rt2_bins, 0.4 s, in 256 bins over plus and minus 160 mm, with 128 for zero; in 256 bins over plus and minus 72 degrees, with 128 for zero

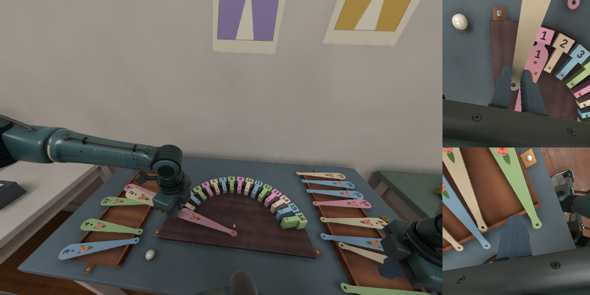R 283 -357 103, 0 -1 -100, -97 25 0, 0. L 375 181 107, 4 9 -100, 97 -23 2, 14. Base. Camera 117 10 532, 82 10 -56, 11 -99 0

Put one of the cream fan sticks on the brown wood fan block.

0 128 128 128 128 128 128 255 128 56 128 133 127 117 255 128 128 128
